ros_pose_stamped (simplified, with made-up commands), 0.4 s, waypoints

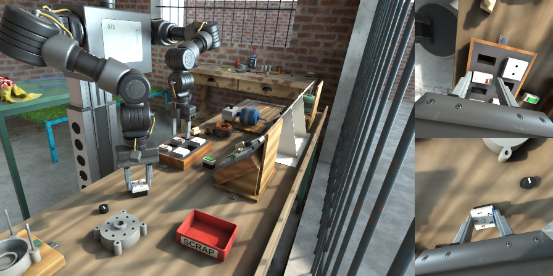R 527 -363 35, 0 0 -100, -59 -80 0, 45. L 459 -51 72, 1 1 -100, 100 0 1, 54. Base. Camera 978 -828 457, -42 82 -39, 88 48 6
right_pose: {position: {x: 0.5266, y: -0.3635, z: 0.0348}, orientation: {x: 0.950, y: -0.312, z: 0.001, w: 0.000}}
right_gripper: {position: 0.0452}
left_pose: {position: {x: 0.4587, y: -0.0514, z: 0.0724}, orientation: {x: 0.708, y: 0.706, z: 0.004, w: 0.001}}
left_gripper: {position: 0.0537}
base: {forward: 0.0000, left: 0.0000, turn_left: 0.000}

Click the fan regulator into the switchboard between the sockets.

right_pose: {position: {x: 0.5261, y: -0.3624, z: 0.0355}, orientation: {x: 0.950, y: -0.312, z: 0.002, w: 0.000}}
right_gripper: {position: 0.0317}
left_pose: {position: {x: 0.4610, y: 0.0324, z: 0.0918}, orientation: {x: 0.742, y: 0.670, z: 0.001, w: 0.000}}
base: {forward: 0.0002, left: 0.0000, turn_left: 0.000}
